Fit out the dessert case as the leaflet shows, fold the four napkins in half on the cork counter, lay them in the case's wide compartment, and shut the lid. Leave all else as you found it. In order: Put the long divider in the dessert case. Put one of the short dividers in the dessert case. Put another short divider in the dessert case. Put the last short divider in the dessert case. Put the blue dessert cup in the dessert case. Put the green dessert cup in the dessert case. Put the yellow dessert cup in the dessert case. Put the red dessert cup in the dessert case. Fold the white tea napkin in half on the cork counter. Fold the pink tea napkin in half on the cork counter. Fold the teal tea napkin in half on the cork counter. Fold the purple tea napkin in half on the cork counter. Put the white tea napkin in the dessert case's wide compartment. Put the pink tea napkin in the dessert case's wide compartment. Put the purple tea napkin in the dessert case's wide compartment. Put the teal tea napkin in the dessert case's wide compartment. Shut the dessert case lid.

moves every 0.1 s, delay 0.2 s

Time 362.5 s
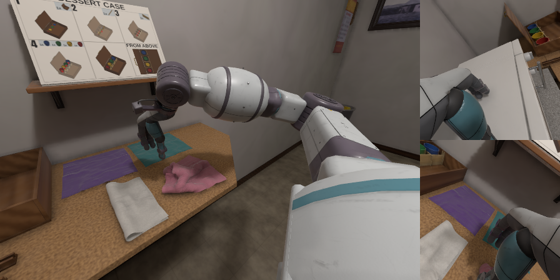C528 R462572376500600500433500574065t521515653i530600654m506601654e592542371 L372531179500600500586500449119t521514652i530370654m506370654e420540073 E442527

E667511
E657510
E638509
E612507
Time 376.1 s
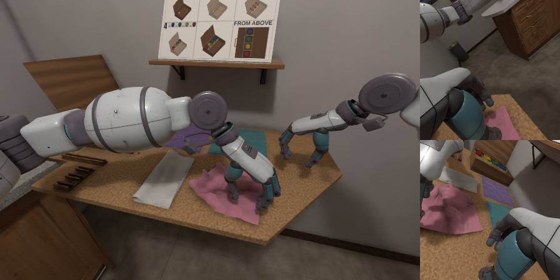C532 R566582355500600500424500565045t521525653i530591654m506591654e656550253 L524591323502600501407501536046t522475653i530409655m506409654e389550324 E510532

R475506512500483501500e482504529 L500501500
R475506513500483500500 L500502500
R474505513500484500500
R474506512500484500500 L500502500
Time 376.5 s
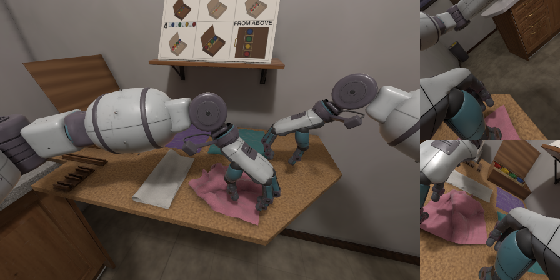C532 R556585360500600500411500545045t521525653i530591654m506591654e649553265 L524591323502600501407501536046t522475653i530410655m506409654e389551323 E510532

R475507511500485500500 L500502500
R477508509500487500500 L500503500
R479511507501489500500 L500504500
R481513505501492500500e486505514 L500506500
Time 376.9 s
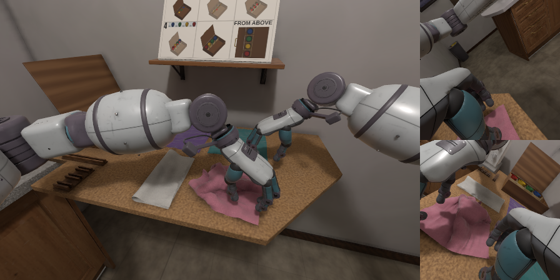C532 R545587365500600500403500523045t521525653i530591654m506591654e640556277 L524592323502600501407501536046t522475653i530410655m506409654e389551323 E510532

R481514504501493500500e488506511 L500507500
R482514504501493501500e488506511 L500507500
R482515504501493501500 L500508500
R486512504501495500500 L500506500
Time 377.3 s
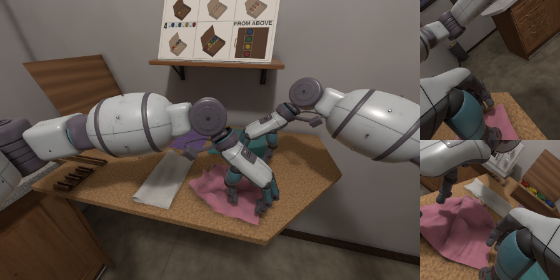C532 R537592368500600501401500511045t521525653i530591654m506591654e634559283 L524595323502600501407501536046t522475653i530410655m506409654e389552323 E510532

R490508503501497500500 L500505500
R494504501
hold
hold
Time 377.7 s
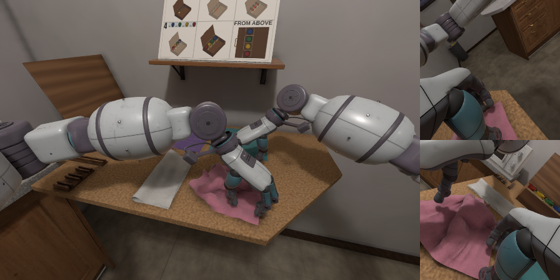C532 R531597369499600502400499503045t521525653i530591654m506591654e629561287 L524597323502600501407501536046t522475653i530410655m506409654e389554323 E510532

hold
hold
R500502499 L500502500
R500505497 L500505500
R501507496500499500500 L500507500
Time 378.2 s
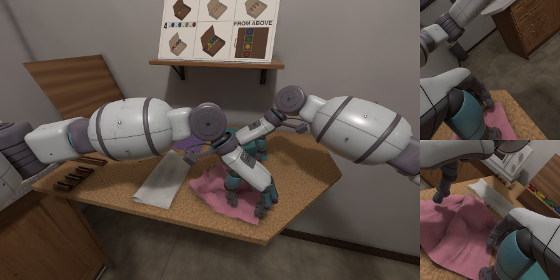C532 R530597369499600502400499503045t521525653i530591654m506591654e629562287 L524597323502600501407501536046t522475653i530410655m506409654e389554323 E510532

R501508497 L500508500501499500500
R500507497 L499507500
R500506497 L499506500
R500503498 L500504500
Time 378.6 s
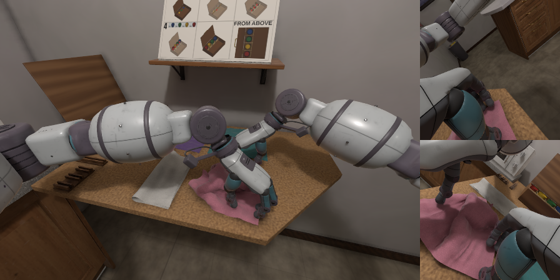C532 R531600368499600502400499502045t521525653i530591654m506591654e630563286 L524600323502600502407501536046t522475653i530410655m506409654e389555323 E510532

hold
hold
hold
R500501500
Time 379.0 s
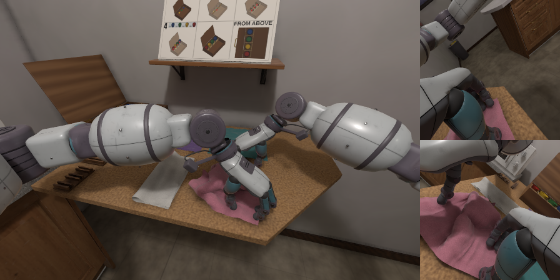C532 R531602367499600502400499502045t521525653i530591654m506591654e630564286 L524602323502600502407501536046t522475653i530410655m506409654e388556323 E510532

R500502500 L500502500
R500504501 L500503500
R500504501 L500504500
R500504500 L500503501
R500505500 L500504501t500499500
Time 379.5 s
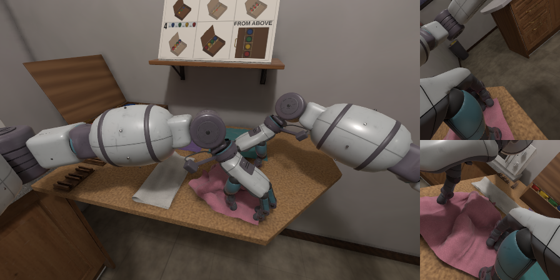C532 R531602367499600502400499502045t521525653i530591654m506591654e630564286 L524602323502600502407501536046t522475653i530410655m506409654e388556323 E510532

hold
R500504501
hold
Rt501500500 L500503501t499499500i500499500
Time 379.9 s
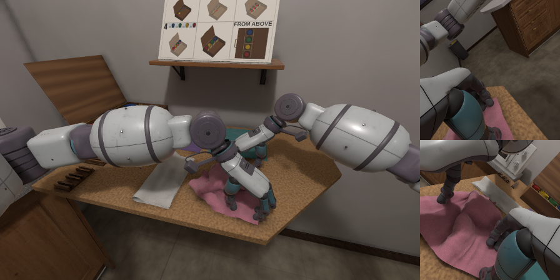C532 R531603367499600502400499502045t521525653i530591654m506591654e630565286 L524603323502600502407501535046t522475653i530410655m506409654e389557323 E510532

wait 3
R500504500500500499500
hold
R500504501499500499500 L500504500t499499499
Li501500499
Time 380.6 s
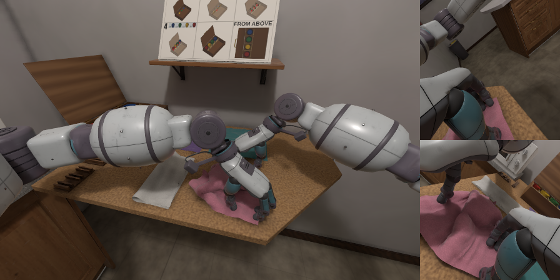C532 R530603367501600503400500502045t521525653i530590654m506591654e630564286 L524603323501600502406501535045t522475653i530409655m506409654e388557323 E510532

hold
R501504500i500501501 L500503501i501500500
Lt500498500i500501500m500501500
Lt501495500i499503500m500502500
hold
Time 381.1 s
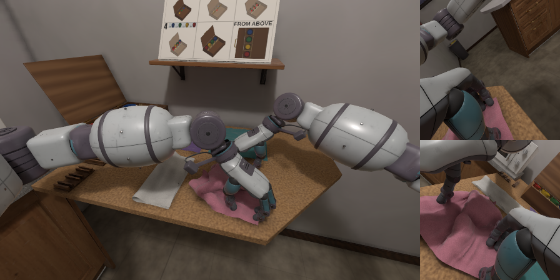C532 R530603367500600502400500502045t522525653i530590654m506591654e629564287 L524603323501600502406501535046t521475653i530409654m506409654e388557323 E510532

Ri500502500
Lm500501500
Lt500497500
Rt500502500i500498500m500498500 Lt500496500i500501500
R501504501500500500500t500506500i500494500m500494500 L501503500500500500500t500495500i500502500m500501500
Rt500509500i500491500m500491500
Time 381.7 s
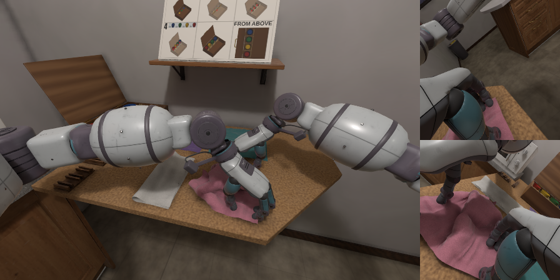C532 R530603367500600502400500502045t522525653i530590654m506591654e629564287 L524603323501600502407500535042t521474653i530412654m506412654e388557323 E510532

Rt500504500i500496500m500498500 Lt501494499i500502500m500502500
Rt500506499m500500499 Li500502500
R500505500t500508498i500497499m500500499 Lt501494499
Rm500498500 Li500502500m500501500
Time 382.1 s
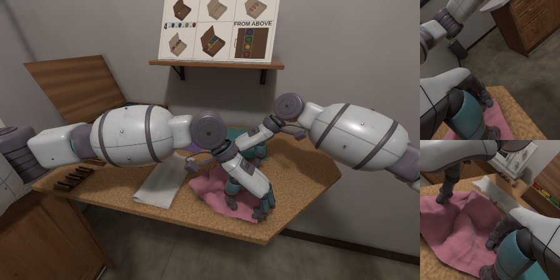C532 R531603367500600502400500502036t522528654i530585655m506584654e629564287 L524603323501600503407500535039t521472653i529413654m506413654e389556323 E510532

hold
Rt500502500 Lt500498500m500501500
Lt500497500i500503500
Lm500501500
